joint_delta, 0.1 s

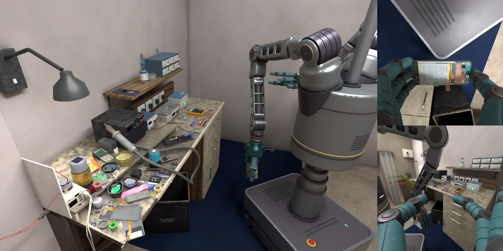R joints 53 64 17 101 35 73 -67, 501 -144 987, 0 100 1, 100 0 0, 74, tips 0 -53 232, 37 161 210, 0 50 235, -37 164 207. L joints -6 101 -30 116 -16 -37 -13, 288 230 492, 1 0 -100, -80 60 -1, 160, tips 0 99 232, 37 -88 234, 0 -89 234, -37 -86 234. Torso joints 189. Camera -701 1115 1503, 81 -34 -47, -39 -92 -1

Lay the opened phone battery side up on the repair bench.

R499501499498501502500499t500500500i500504496m500501500r500500499 L500500499500499500501485t500469502i500517501m500514501r500517501 T524
